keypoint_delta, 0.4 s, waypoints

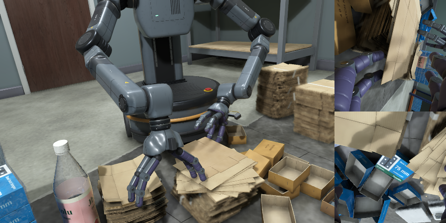R -35 460 582, 5 95 -29, 82 12 56, 151, tips 22 -108 162, 22 108 162, -22 108 162, -22 -108 162. L 121 477 897, -47 51 -72, -28 -86 -43, 89, tips 22 87 176, 22 -21 176, -22 -21 176, -22 87 176. Camera 636, -3 35 94, 100 9 0

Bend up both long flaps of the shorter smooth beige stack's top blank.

R501502501497498498497503498t500500500i500496503m500501500r500499500 L501500500499504505496494497t500500500i500506500m500506500r500500500
